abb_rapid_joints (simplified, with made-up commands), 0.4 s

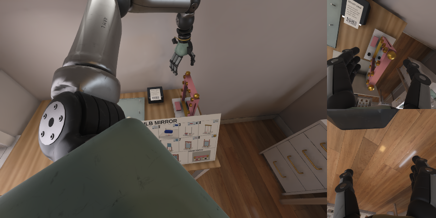R joints 10 26 -116 39 -2 -18 111, 92 -352 410, 0 -12 -99, 100 4 -1, 126, tips 0 -79 143, 23 77 145, 0 78 144, -23 78 145. L joints 123 49 -135 75 -73 26 -81, 603 452 1097, 7 -5 -100, 97 -23 8, 104, tips 0 63 145, 23 -58 147, 0 -59 147, -23 -60 147. Torso joints 807. Base. Head 49 53. Camera 105 54 1526, 40 46 -80, 75 -66 0
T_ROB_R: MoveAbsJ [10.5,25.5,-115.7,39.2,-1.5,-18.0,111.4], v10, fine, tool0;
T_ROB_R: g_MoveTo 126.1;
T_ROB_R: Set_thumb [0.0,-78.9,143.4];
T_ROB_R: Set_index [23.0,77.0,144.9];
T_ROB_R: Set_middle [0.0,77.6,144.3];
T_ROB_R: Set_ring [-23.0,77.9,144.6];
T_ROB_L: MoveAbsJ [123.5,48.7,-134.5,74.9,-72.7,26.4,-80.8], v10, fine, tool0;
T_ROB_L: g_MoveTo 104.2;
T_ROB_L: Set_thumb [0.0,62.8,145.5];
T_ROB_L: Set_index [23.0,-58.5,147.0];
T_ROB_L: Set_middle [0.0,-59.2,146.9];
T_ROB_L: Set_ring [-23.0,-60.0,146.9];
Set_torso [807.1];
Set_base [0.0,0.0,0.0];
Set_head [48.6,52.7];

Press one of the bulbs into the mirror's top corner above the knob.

T_ROB_R: MoveAbsJ [10.5,25.5,-115.6,39.1,-1.7,-17.9,111.4], v10, fine, tool0;
T_ROB_R: Set_thumb [0.0,-79.5,142.6];
T_ROB_R: Set_index [23.0,76.9,145.2];
T_ROB_R: Set_middle [0.0,77.7,144.3];
T_ROB_L: MoveAbsJ [135.7,79.4,-132.4,97.1,-77.4,13.0,-75.7], v400, fine, tool0;
T_ROB_L: g_MoveTo 77.9;
T_ROB_L: Set_thumb [0.0,52.3,145.7];
T_ROB_L: Set_index [23.0,-41.2,147.0];
T_ROB_L: Set_middle [0.0,-41.5,146.9];
T_ROB_L: Set_ring [-23.0,-42.8,146.8];
Set_base [-0.1,0.1,0.0];
